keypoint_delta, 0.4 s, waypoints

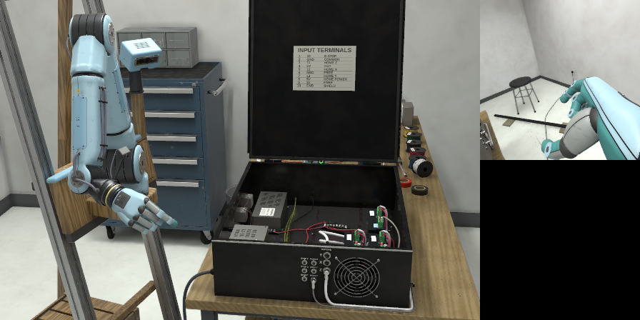R -183 622 1326, 80 59 5, 28 -31 -91, 46, tips 15 4 123, 15 86 121, 6 44 75, -10 40 66, -22 39 60. Camera 1633, -1 34 94, 100 3 0

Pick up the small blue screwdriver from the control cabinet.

R618494550480508508481526554t501516483i501484486m500499501r500500500l500500500
